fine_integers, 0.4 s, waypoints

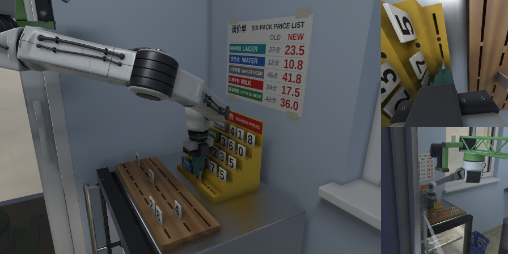R 856 41 52, 0 1 -100, -100 -7 0, 4. Base. Camera 490 -752 492, 37 88 -30, 92 -40 -1
85581,4097,5208,-22905,21394,116,378,0,0,0

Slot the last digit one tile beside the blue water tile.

85598,4086,5177,-22889,21483,35,1879,-22,-19,-3
